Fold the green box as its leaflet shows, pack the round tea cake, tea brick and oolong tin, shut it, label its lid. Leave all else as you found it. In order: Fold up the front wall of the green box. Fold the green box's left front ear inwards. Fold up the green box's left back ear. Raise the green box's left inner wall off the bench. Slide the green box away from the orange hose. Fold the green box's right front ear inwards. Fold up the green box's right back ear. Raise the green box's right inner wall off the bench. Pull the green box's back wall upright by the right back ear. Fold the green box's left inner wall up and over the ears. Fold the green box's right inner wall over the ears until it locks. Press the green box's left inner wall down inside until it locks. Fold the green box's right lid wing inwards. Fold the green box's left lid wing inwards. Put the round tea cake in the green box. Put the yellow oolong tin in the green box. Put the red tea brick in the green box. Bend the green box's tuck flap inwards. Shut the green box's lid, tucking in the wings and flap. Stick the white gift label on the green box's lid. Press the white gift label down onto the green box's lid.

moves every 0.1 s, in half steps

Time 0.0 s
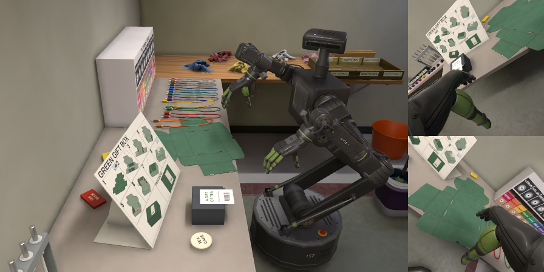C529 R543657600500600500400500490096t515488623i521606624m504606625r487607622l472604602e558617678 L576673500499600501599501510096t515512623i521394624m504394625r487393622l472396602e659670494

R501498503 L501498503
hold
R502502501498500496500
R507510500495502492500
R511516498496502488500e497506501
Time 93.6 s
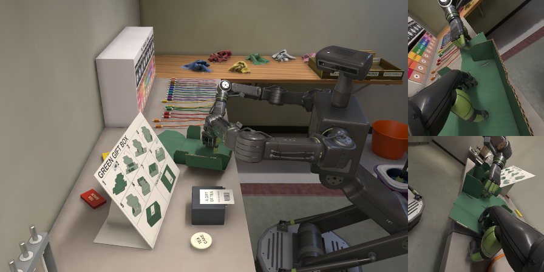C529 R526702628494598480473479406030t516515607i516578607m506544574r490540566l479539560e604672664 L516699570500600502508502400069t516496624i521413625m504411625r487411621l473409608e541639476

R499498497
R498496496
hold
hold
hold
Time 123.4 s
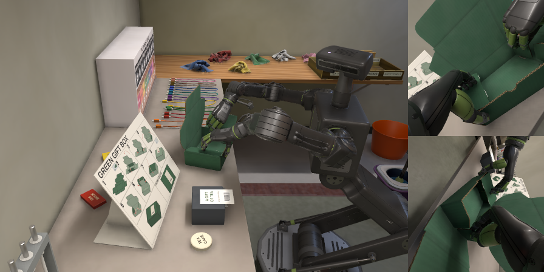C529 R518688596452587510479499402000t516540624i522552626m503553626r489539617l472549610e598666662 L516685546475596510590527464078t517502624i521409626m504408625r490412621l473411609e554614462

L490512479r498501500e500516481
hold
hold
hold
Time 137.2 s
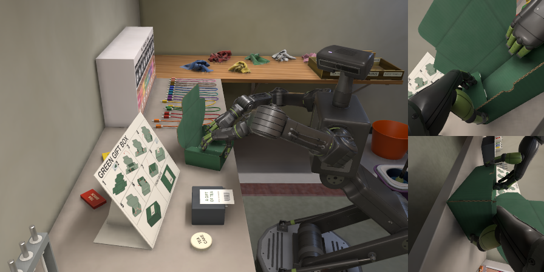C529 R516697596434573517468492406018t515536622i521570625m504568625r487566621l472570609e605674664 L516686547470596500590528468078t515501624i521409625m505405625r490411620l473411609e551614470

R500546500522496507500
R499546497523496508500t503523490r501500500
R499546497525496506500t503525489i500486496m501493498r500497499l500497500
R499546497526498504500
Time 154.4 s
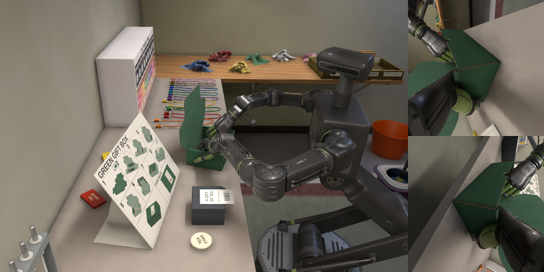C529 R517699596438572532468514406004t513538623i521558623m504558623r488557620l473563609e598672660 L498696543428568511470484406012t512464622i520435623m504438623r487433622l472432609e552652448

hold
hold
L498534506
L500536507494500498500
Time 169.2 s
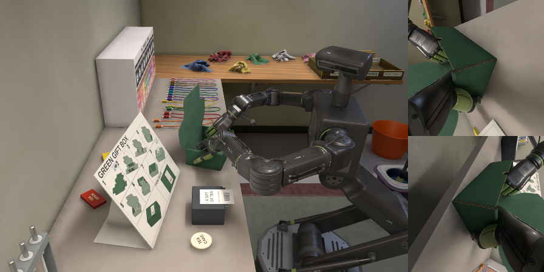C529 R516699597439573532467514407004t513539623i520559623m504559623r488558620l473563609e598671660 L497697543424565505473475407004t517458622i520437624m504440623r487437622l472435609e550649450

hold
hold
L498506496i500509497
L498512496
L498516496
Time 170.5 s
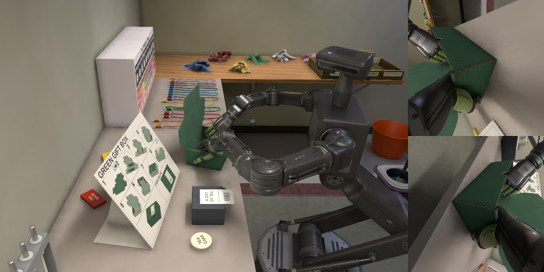C529 R516699597440573533467514407004t513540623i520559623m504559623r488558620l473563609e598671660 L497697543424565505473475407004t516459622i520438623m504441623r487437622l472435609e550650450

L499536497506504513500
Rt506527487 L499536497506506513500
hold
hold
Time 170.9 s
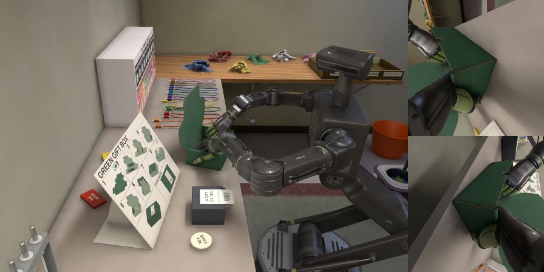C529 R516699597439573533467514407004t513540623i520559623m504559623r488558620l473563609e598671660 L497697543424564505473476407005t516460622i520439623m504441623r487437622l472435609e550650450

L499538497t502479490i500505498m500501499
Lt501484493i500502499m500499500
L498538496504504512500t500488496i500500499m500498501
L498540496t500491497i500499500
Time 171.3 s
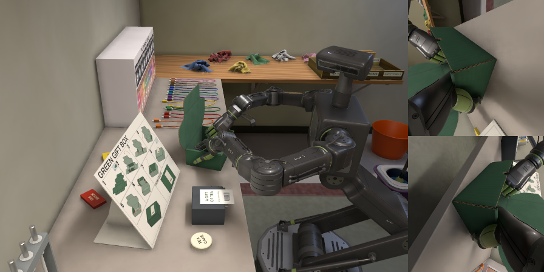C529 R516699597439573533467514407004t513540623i520559623m504559623r488558620l473563609e598671660 L497697543424564505472475407006t517460623i521438623m504440623r487437622l472435609e550650450

Lt500493498i500498501m500498501
Lt500494498i500498501
Lt499495498i500498501
Lt499495498m500499500
Lt499496498i500498500
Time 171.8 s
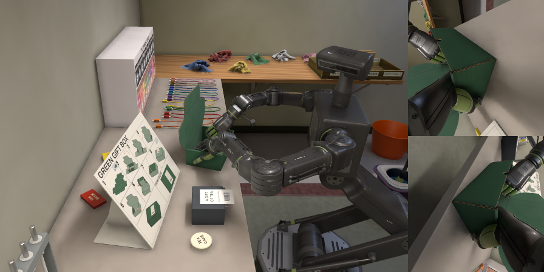C529 R516699597439573533467514407004t513540623i520559623m504559623r488558620l473563609e598671660 L497697543423563507472475407011t517462623i521435624m504438624r487437622l472435609e550650450

Lt499496499
Lm500499501
hold
hold
Lt499496499
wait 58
R502510497499494502500t507525488i500493498 L500528496509500501500t499494498
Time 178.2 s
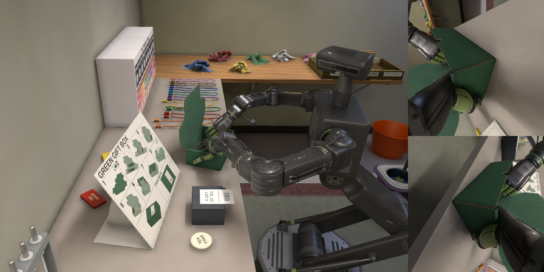C529 R516699597439573532467514407004t513539623i520559623m504559623r488558620l473563609e598671660 L497697543424564507471476407012t517463623i521434624m504437625r487437622l472435609e550650450

R502504497498490503500t506521491i500496499m500499500r500501500 L502514497513500491500t500491497i500502500m500501499
R504502498t505517493i500498500 L499506497512500496500t501490497i500503500
R504502498498494503500t504516494i500499500m500501500 Lm500501499
Rt504514495
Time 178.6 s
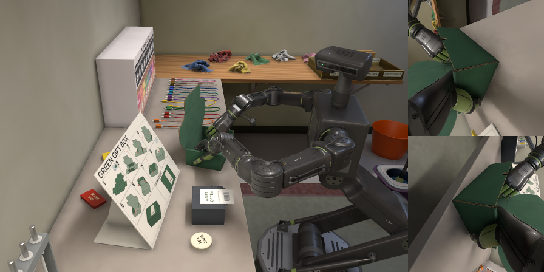C529 R516698596439573531469514406006t514539624i521560624m504559623r488559620l473563609e598671661 L497697543427568509472482406010t515463623i521437624m504438624r487437622l472435609e551650449

Ri500499500 L499506497
R500498500500500500500t503513495 L500498500500500500500
Rm500501501
hold
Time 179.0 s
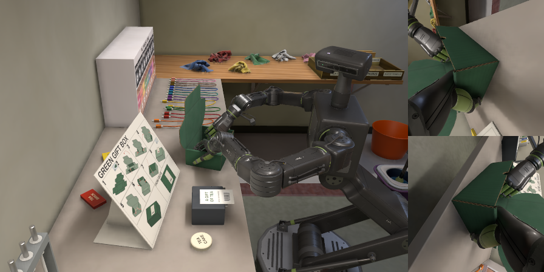C529 R516698597440573533468515407006t515539623i521560624m504560623r488559620l473563609e598671660 L497697543427568507473481406009t515461623i521437624m504438624r487437622l472435609e551650449

Ri500498499
Lt501491497
hold
R504498498497496501500t502511496i500499500 L504496500504504498500
R509496496493492503500 L506490502507506488500
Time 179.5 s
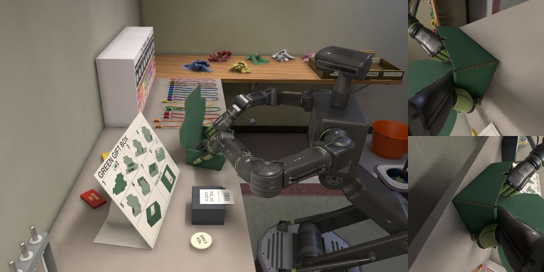C529 R516698597439573532468515406006t515539623i521560624m504561624r488559620l473563609e598671661 L497697543427568508472482406009t516462623i521437624m504438624r487437622l472435609e551650448

R509494489493488503500 L508486495510504485500t501489496i500502499m500502500r500501500l500501500
R502494475494486501500 L508488479508498491500r500502500l500502500
R493496462496486502500 L509494463504494498500m500502500
R489496453499486502500 L510498454502490501500
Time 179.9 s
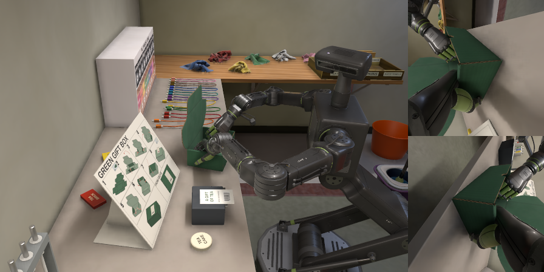C529 R516698592436573525476512404008t516537624i521560624m504561624r488559620l473563609e598671660 L499696539433573511473488405007t516461623i521438623m504439624r487438622l472436609e554650444

R488496448499484502500 L512498448502488501500
R486496444497482501500 L515498443502486501500
R486496439497482501500 L516498441502486501500
R485496438499482502500 L514498440500486500500
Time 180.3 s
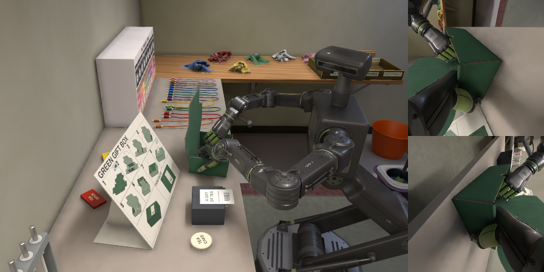C529 R513698581434573518486512402008t516537624i521560624m504561624r488559620l473563609e590672654 L501696526431572504483489402007t516461623i521438623m504439624r487439622l472437609e562650435

R485498438499482502500 L514498440500486500500
R486498437499482502500 L515498443500484500500
R487496438497482501500 L514496445500486500500
R489496443497484501500 L513496449502488501500
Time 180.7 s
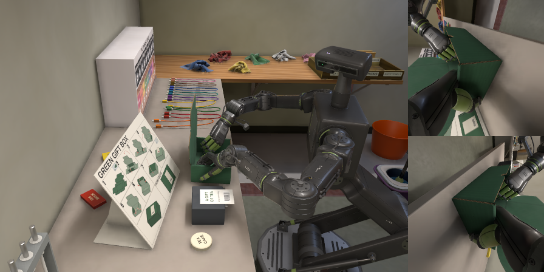C529 R509698568432573510498512401008t516537624i521560624m504561624r488559620l473563609e583672646 L504696512432573496494488401007t516461623i521438623m504439624r487439622l472437609e571651427

R489496446499484502500 L513498454502488501500
R491496451499486502500 L511496460500488500500
R493496462497490501500 L509496470500492500500
R500496478497492501500 L506496487500496500500
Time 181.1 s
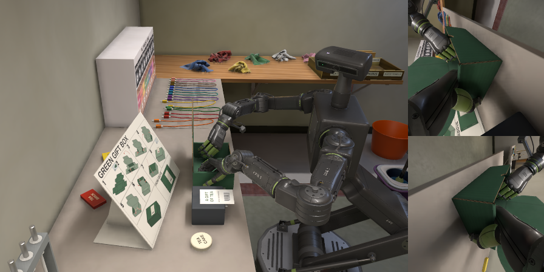C529 R506698558432573505506512401008t516537624i521560624m504561624r488559620l473563609e578672640 L506696502432573490503489401007t516461623i521438623m504439624r487439622l472437609e579651422

hold
hold
R504502498 Lm500501500
R504504498t500512496i500501500r500501501 L502496504t500492497
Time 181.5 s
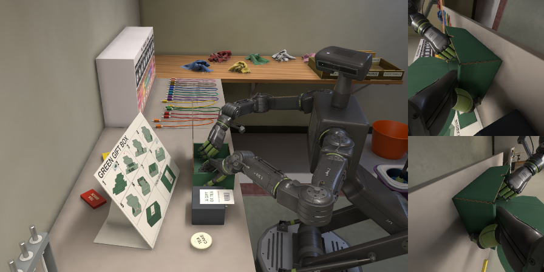C529 R506698558432573504507512401008t517537624i521560624m504561624r488559620l473563609e578672639 L506696502432573489503489401007t516461623i521438623m504439624r487439622l472437609e579651421

R504504498t499504498i500505501m500505501r500506501l499505500 Lt500497499
Rt499489500i500513501m500513501r500511501l500512501 L501498503t500501500i500499500m500499500r500499500l500499500
Rt499479500i500517501m500514501r500515501l499515500 Lt500503500i500496500m500496500r500496500l500496500
Rt499478500i500514500m500514500l500513500 Lt500505500i500494500m500494500r500494500l500494500
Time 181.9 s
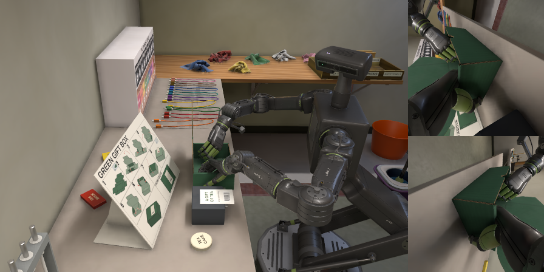C529 R506698557432573503508511401028t516528624i521571625m504571625r488569622l472573610e578672639 L506696502432573490503489401010t517463623i521437623m504438624r487438622l472436609e579651421

Rt499485500i500508500r500511500l500509499 Lt499523501i500482502m500483501r500485500l500486501
Rt500494500 Li500485502r500486500l500486500
Rt500499500i500502501 Li500491502r500489500l500488499
Li500498500m500496500r500495500
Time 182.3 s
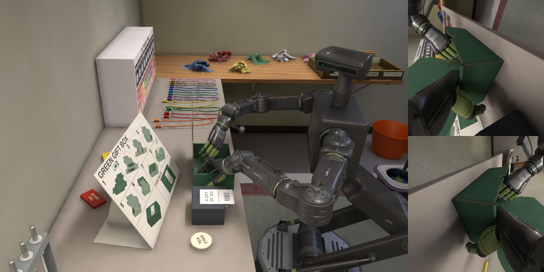C529 R507698557432573502508511401050t515514624i521579625m504579625r488580622l472582609e578672639 L506696502432573490503489401047t516484624i521421626m504422625r487422622l472420610e579651421

hold
Ri501502500 Lm500499500
hold
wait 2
R502496504500502500500 L503492502501500498500
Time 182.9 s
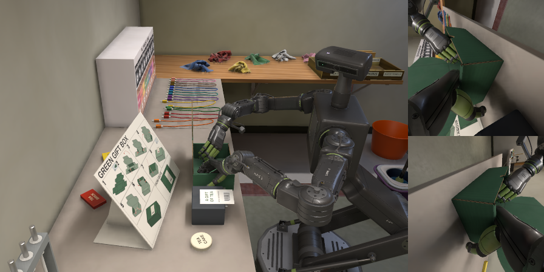C529 R507698557432573502508511401050t515514624i521579625m504579625r488580622l472582609e578672639 L506696502432573490503489401050t515486624i521421625m504421625r487421622l472418609e579651421

R510464504494502487500i501502500 L511464502506500487500
R518426505488502474500i500501500 L516432501512500474500
R523406505487504468500i500499500e490472496 L522418502515500469500e499474502
R523410505486506465500t500505500i499495500m500495500r500495500l500495500e484448492 L523422505516500467500
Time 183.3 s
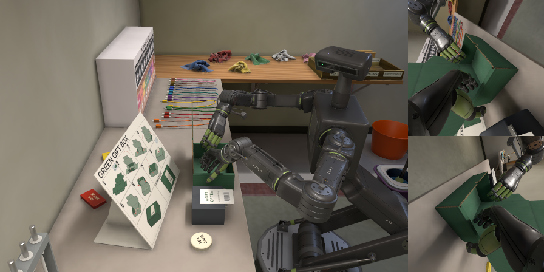C529 R510685558445583498507503400051t515514624i521580625m504579625r488580622l472582609e576667638 L509685502445583496502496400050t516486624i521421625m504421625r487421622l472418609e579648421

R514430511485510467500e490446501 L518438513514496466500
R506452520485516471500t500501500i500498500m500499500 L513458525509490468500
R503474528484522476500t500505500i500498500m499500500 L506474535505484470500
R501488532486524477500t500502500i500498500m500499500 L503488540504482472500
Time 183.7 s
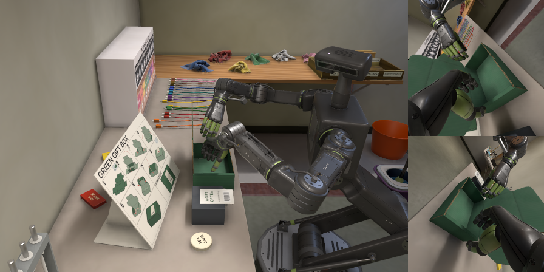C529 R513675562466594493492490401042t515519624i521576625m504576625r488575622l472577609e575659639 L513675508469595500510504401050t516486624i521421625m504421625r487421622l472418609e574644425

R500492531484526476500t500505500i500497500m500498500 L501494543504480472500
R500494531485526479500t500499500i500499500m500501500 L501498543504478472500
R500496531485526479500t500499500m500499500 L501504543502478471500
R500494531485526479500 L501510543503478473500t500499500r500502500l500503500
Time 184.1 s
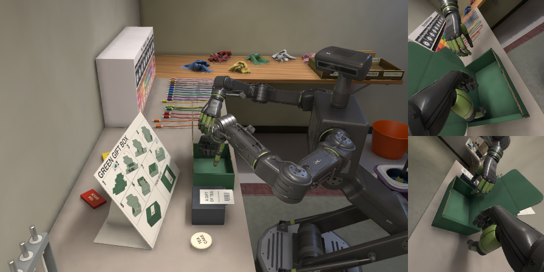C529 R513674568482597487471482406040t515519624i521574625m504575625r488575622l472577609e577660643 L513676518492600500527502404050t516486624i521421625m504421625r487421622l472418609e565641433

R500494531487526480500m500499500 L502534542503474481500t500494500i500503500m500501500e474498526
R500494531487526480500 L503558537503472488500t500499500i501500500m500500501e481506519
R501494529485526479500 L501576532502476494500t500494500i500503500m500502500e487512513
R500496531485528479500 L501584524500480500500t500493499i500504500m500503500
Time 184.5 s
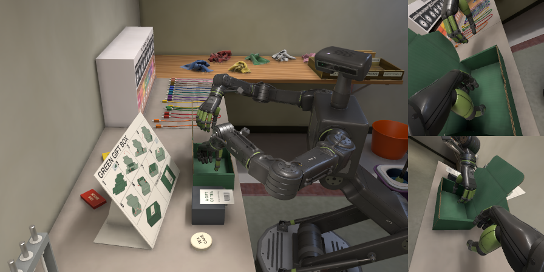C529 R513673575494598479449479417040t515519624i521574625m504574625r488575622l472577609e580661647 L513690525501600500545500411044t516482624i521423625m504422626r487422622l472421609e560642437

R501494529485526479500 L503568514501488503500t500495499i500503500m500502499l500499500
R501490529485526479500 L504550505502494501500t500502500i500499500m500499500r500498500l500498500
R501494529485526479500 L502536501500498500500t499508501i500496500m500497500
R499494528485526479500e515494517 L502526501i500496500l500498500
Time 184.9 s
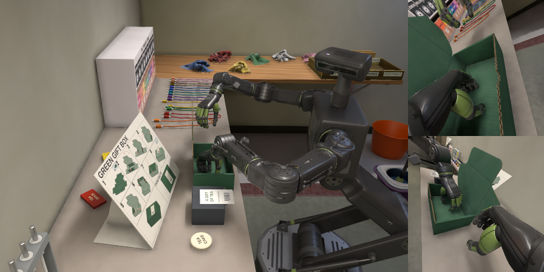C529 R513672580505594467430480431040t515519624i521574625m504574625r488575622l472577609e583662650 L513699527500600501549501413043t515481624i521424625m504422625r487421622l472419609e559646438

R499494528485526479500 L503520499t499506500i500496500
R497494527488526478500 L504522498t500506500i500496500
R492498523488526478500 Lt500507500
R487496518485526479500 Lt500507501m500498501
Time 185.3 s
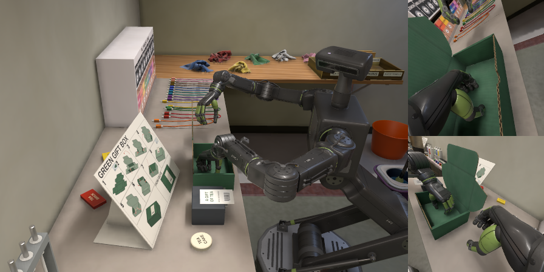C529 R512670585513589456415487449040t515519624i521574625m504574625r488575622l472577609e586661653 L513700527499600501549501413044t515482623i521423625m504422625r487421622l472418609e559646438

R479500510484526480500 Lt500508501i500495501
R470502502484526480500 Li501494501m500497501
R460506496484528480500 Lt500509502
R454506490484528480500 Li501494501
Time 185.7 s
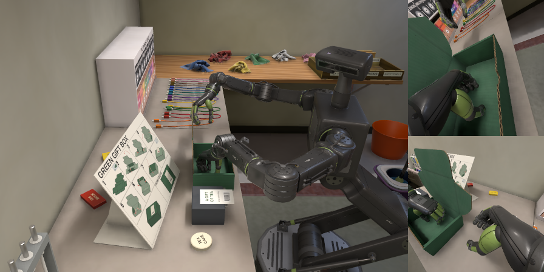C529 R504671585515580442405496469040t515519624i521574625m504574625r488575622l472577609e584662651 L513699527499600501549502413047t515483624i521421625m504421625r487421622l472418609e559646438

R454506487484526480500 Lt500510502i500494501m500497501
R456506484485526483500 L504522493t501510501
R464506468487522487500
R477504450492516490500 Lt501511500i500499500
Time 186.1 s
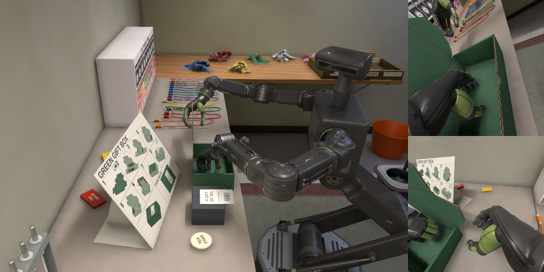C529 R496672581514571432401505484040t515519624i521574625m504574625r488575622l472577609e580662646 L513699528500600501549501413049t514483625i521418626m504420626r487421622l472418609e558646439

R495502437496510495500 Lm500499500
R505500437 Lt501511500
R506500461 Lt501512500i499500500
hold
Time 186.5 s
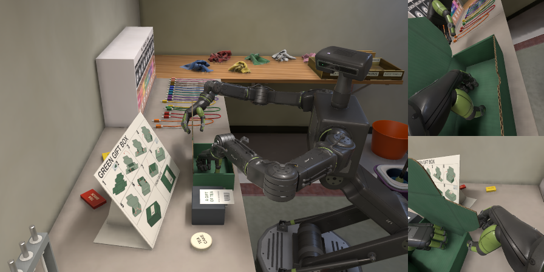C529 R496673569513570430401507489040t515519624i521574625m504574625r488575622l472577609e577662641 L513699528500600501549501413049t515484624i521419626m504420625r487421622l472418609e558646439

Li499501499
Lt502513500
R501498498 Lm499500500
Li500501500
R504498498e501490506
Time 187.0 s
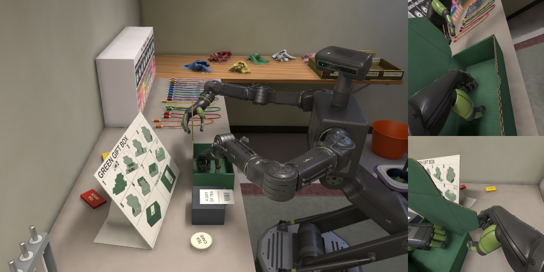C529 R496673569513570430401507489040t515519624i521574625m504574625r488575622l472577609e577662642 L513699528500600501549501413050t515485624i520420625m504420625r487421622l472418609e558646439

R507498497e501492506 Lt502513500
Lm501500500
Li501501500
Lt500498500i500502500
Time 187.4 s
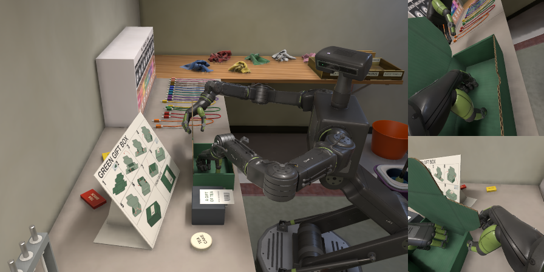C529 R497673569513570430401507488040t515519624i521574625m504574625r488575622l472577609e577661642 L513699528499600501549501413055t516490624i521419625m504420625r487421622l472418609e558646439

Lt500489500i500505500m500503500
R507498500 Lt500481499i500508500m500504500
R524502503501500498500 Lt500481498
R539506506501502498500
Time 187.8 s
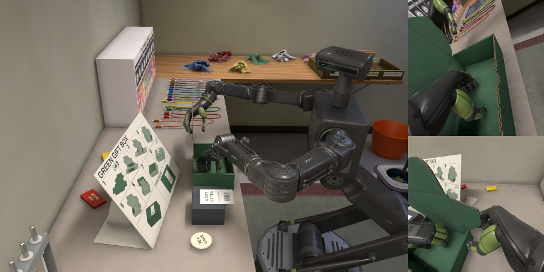C529 R499673569513570430401507489040t515519624i521575626m504574625r488575622l472577609e578662644 L514699527500600501549501413049t515486624i521420625m504423625r487421622l472418609e559646438

R543506499501502498500 Lm500502500
R544504487 Lt500496500i500504500m499500500
R540500474i500496499 Lt500503501i500502500m500499500
R534498462i500494499 Lt500506501i500501500m500498500
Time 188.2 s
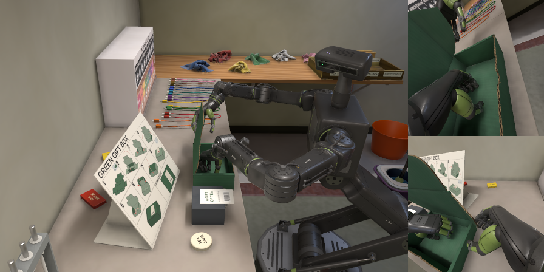C529 R508674567512570430401508490042t515519624i521578626m504574625r488575622l472577609e583663649 L513700528499600502549503413036t516475623i521423625m504424625r487421622l472418609e559646438

R523496453 Lt500507501i500499500m500498500
R514494448i500494500 Lt500508501m500498500
R505494444i501494500
R499496457 Lt500508502
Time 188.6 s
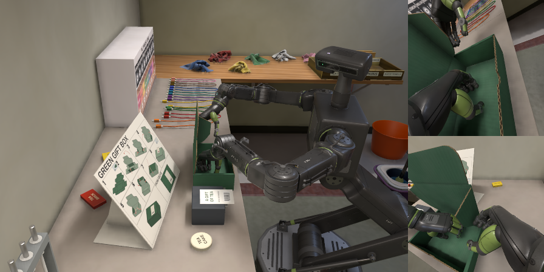C529 R511674559513570430401508490039t515519624i520573625m504574625r488575622l472577609e580663646 L513700528499600502549502413037t516475622i521423625m504423625r487421622l472418609e559646438

R500498507 Lt500509502i500498501
R505498555e528500534
R519498578i500502500e541500547 Lm500499501
R532496570503498502500i500503500e544500547 L505510492
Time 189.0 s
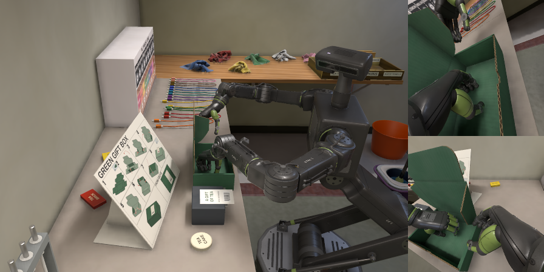C529 R512673566513570430401508490038t515519624i521571625m504574625r488575622l472577609e584663651 L513699528499600502549502413039t515476623i521423625m504422625r487421622l472418609e559646438

R547494534515494507500i500503500e532488535 L509472489t500510501i500497500m500498500r500498500l500499500
R555492495527492510500 L512430484t500511501i500495500m500496500r500496500l500496500
R553488465533490511500 L511396486t500508500i500495500m500495500r500495500
R542490453533490511500i500501500 L513396482500498500500i500496500l500496500
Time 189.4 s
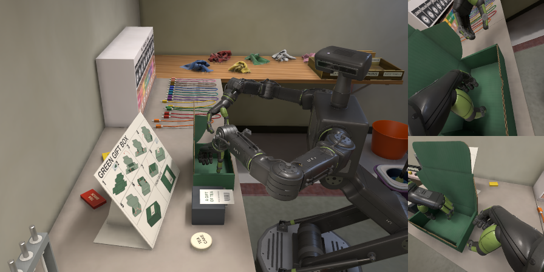C529 R523673568511582444401503485039t515519624i521574625m504574625r488575622l472577609e587658655 L515687525500600501549501413055t515488624i521418625m504418625r487417622l472415609e561642436

R533492448533488511500 L513410468507490497500
R524494447533486511500 L513434449513482494500
R511496441532484513500 L516462434516476494500
R500498436530482512500 L517482428519472493500
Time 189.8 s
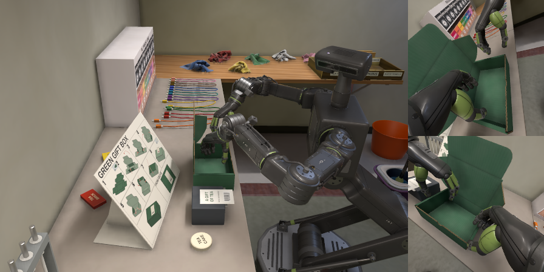C529 R528672556507594467403499476040t515519624i521574625m504574625r488575622l472577609e579650646 L518672515502600509559506420059t515490624i521416625m504416625r487416622l472413609e570641428

R489500436530480509500 L514492426520472491500
R481500436530478509500e458462424 L511494427520472491500t500494500i500505500m500505500r500505500l500506500
R477504436530478509500 L506494423521472490500
R472514440525478509500t500501500r500497500l500497500 L497494420520474487500t500494500i500505500m500505500r500505500l500506500
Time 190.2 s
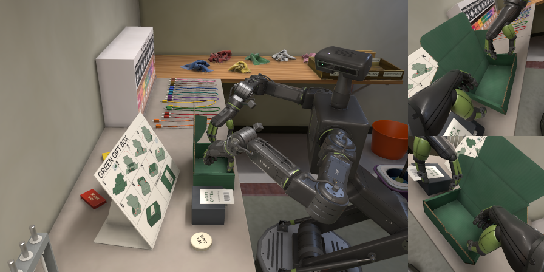C529 R524673544504599487408499462040t515519624i521574625m504574625r488575622l472577609e569643628 L520671500505597524574513434055t515488624i521418625m504418625r487418622l472416609e587646418

R463540453517478506500t500505499i500498500m500499500 L485496415520476484500t500496500i500505500m500505500r500505500l500506500
R459566472511480505500t500501500i500501500m500501500 L478498415520476484500t500496500i500505500m500505500r500505500l500504500
R473586487505488503500t500505499i500498500m500499500 L472500428520476484500t499500500i500501500m500501500
R489592498t500506500i500497500m500498500e499550497 L466500441521476482500t500495500i500502500m500501500
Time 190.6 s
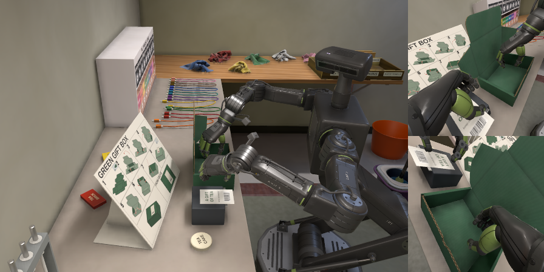C529 R516687535501600501415501447037t515522624i521574625m504575625r488572622l472574609e565648618 L516670480510590543588512454043t515482624i521424625m504424625r487424622l472423609e596649414

R501578503t500504500i500498500m500498500r500501500l500501500e501540503 L464502460519476481500t500501500i500501500
R503556502t500498500i500501500m500500501r500502500l500502500e502530504 L461502480518474483500t500495500i500504500m500502500
R503538502t500493500i500503500m500502500r500503500e502522501 L458502495517474485500t499500500i500501500m500501500
R503526502499500502500e502516501 L457506504515474484500m500501500
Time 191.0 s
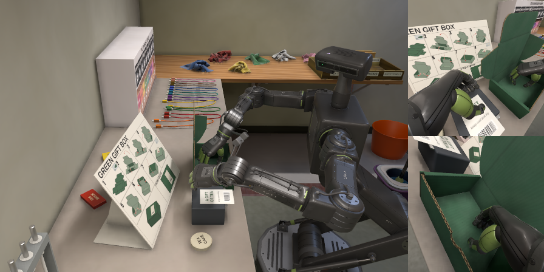C529 R515700535500600500415500447033t515523624i521572625m504572625r488574622l472576609e566655619 L507671475512581558596505473038t515480624i521427625m504425625r487425622l472423609e594649415

R503524502t500496501 L454508509516474482500t500501500
Rt500495501i500504501m500502501 L453506515516474482500
Rt500495502 L464506531513478487500
Rt500494502i500505502m500502501 L479506548508484491500
